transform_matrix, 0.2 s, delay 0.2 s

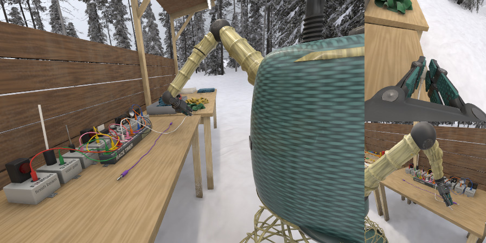R 562 -633 93, -34 -74 -58, -93 36 9, 13. Base. Camera 251 591 368, 28 -92 -26, -96 -26 -9
matrix: -0.147 -0.929 -0.340 0.562 -0.571 0.361 -0.737 -0.633 0.808 0.086 -0.584 0.093; gripper: 0.013
base: 0.000 0.000 0.000

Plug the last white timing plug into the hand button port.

matrix: -0.113 -0.914 -0.391 0.598 -0.783 0.324 -0.531 -0.619 0.611 0.246 -0.752 0.187; gripper: 0.006
